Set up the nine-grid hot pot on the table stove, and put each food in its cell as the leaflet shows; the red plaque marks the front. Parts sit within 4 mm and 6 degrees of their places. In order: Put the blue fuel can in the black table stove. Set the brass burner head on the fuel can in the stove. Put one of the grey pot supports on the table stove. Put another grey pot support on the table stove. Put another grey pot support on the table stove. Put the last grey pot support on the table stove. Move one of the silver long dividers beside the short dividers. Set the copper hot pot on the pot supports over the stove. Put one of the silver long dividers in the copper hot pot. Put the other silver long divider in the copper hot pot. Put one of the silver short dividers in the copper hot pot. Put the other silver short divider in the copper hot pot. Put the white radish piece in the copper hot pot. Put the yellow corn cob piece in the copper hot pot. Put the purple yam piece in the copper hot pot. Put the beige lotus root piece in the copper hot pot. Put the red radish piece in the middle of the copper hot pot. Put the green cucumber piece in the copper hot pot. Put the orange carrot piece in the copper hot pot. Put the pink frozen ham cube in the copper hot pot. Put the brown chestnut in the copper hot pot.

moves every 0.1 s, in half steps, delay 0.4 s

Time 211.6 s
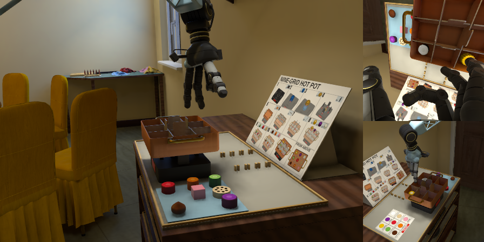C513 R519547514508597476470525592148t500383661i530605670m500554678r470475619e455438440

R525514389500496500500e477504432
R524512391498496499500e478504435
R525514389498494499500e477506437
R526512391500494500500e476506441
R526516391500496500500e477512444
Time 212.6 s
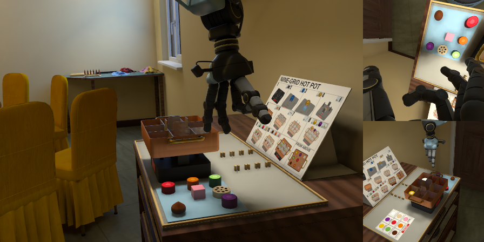C513 R533555455509597477462525589148t500383661i530605670m500554678r470475619e444441407

R506592468501498498500e517554482
R503578485e515546488
R501554496e514530500
R499528502e509516501
hold
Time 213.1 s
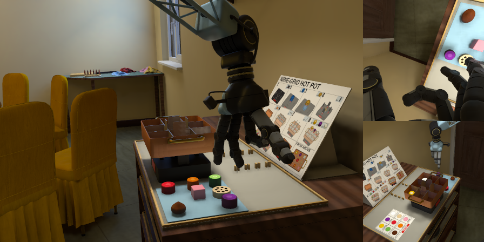C513 R537575440510597478459525588148t500383661i530605670m500554678r470475619e445452398

hold
hold
Ri500507496m500504500
Ri500508495
Ri500507495
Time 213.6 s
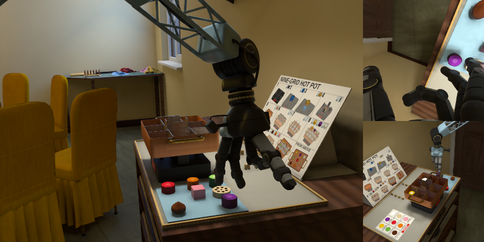C513 R537580440511597477460525588148t500383661i530605670m500554678r470475619e447456398

Ri500505497
hold
hold
hold
hold
hold
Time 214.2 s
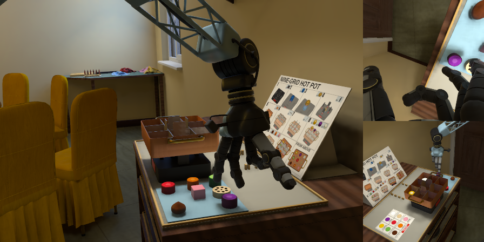C513 R537580440511597477460525588152t500383661i530616664m500558678r470475619e447456398

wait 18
R501520498
R502540497
R501546498
R500534500e510526499
R498520499
R498516499
hold
hold
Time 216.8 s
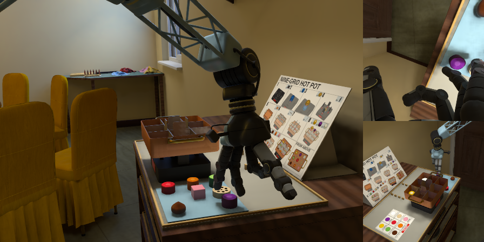C513 R537587440510597478459525588152t500383661i530616664m500558678r470475619e449461398

hold
hold
Ri500494504m500505500
R500500500i500489507
Ri500490507
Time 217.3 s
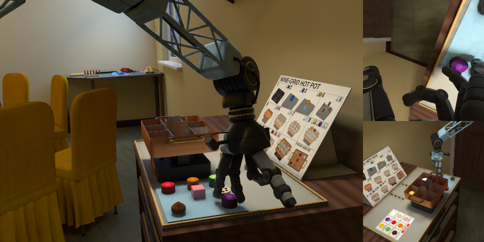C513 R537590439511597478459525588152t500383661i530616664m500558678r470475619e449462398

Ri500489506
Ri500487507m500504500
Rm500506499
Ri500490506m500511499
Rm500514498
Rm500515498
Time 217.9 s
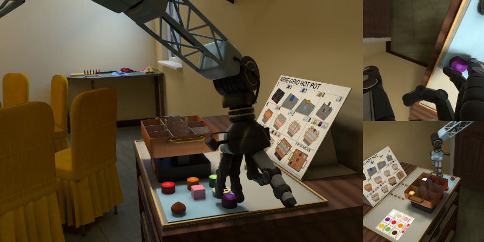C513 R537590440510597478459525588152t500383661i530607670m500558679r470475619e449462398

hold
hold
R500482500
R500460500
R499430502e484458502
